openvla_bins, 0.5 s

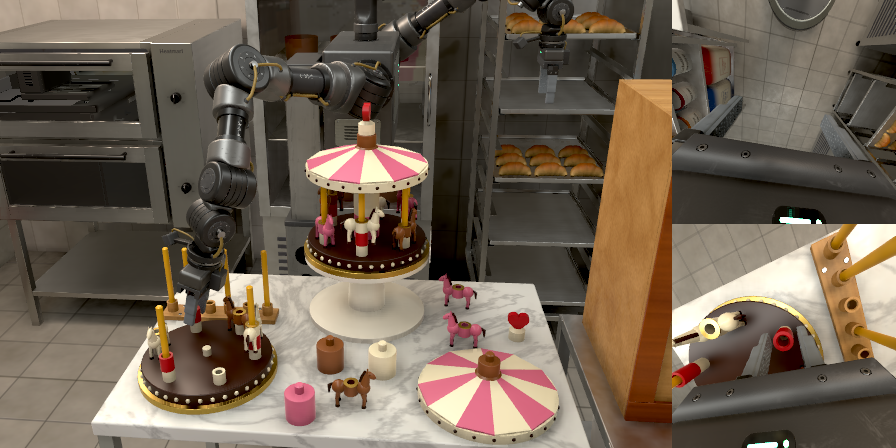R -279 176 1306, -23 86 45, 26 -39 88, 36. L 552 -343 1729, 2 92 40, 13 -40 91, 110. Base. Camera 755, -2 -92 -40

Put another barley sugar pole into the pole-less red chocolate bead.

132 88 113 130 130 131 70 128 128 128 128 128 128 255 128 128 128
